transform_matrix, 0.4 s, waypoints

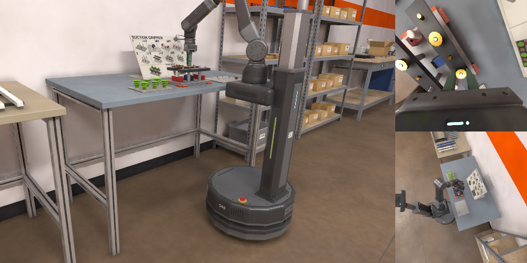R 451 154 962, 0 0 -100, 88 -48 0, 24. Base. Camera -880 1415 1153, 66 -68 -33, -70 -71 5
matrix: 0.476 0.880 -0.004 0.451 0.880 -0.476 0.001 0.154 -0.002 -0.004 -1.000 0.962; gripper: 0.024
base: 0.000 0.000 0.000

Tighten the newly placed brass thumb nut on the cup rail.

matrix: 0.478 0.878 -0.004 0.451 0.878 -0.478 0.000 0.154 -0.002 -0.003 -1.000 0.963; gripper: 0.040
